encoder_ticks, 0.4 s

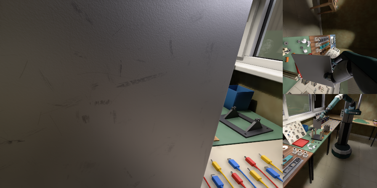R joints 49 64 70 -10 -56, 562 -597 1054, -6 -69 -73, 99 -13 4, 0, tips 15 39 124, 24 53 125, 6 53 125. Torso joints 829. Base. Camera -206 -2 1095, 82 -45 -36, -47 -88 5
2600,2772,2846,1932,1416,0,15,39,124,24,53,125,6,53,125,829,0,0,2048

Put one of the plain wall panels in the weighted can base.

2598,2824,2809,1913,1415,0,16,51,120,23,48,123,6,48,122,829,0,0,2048
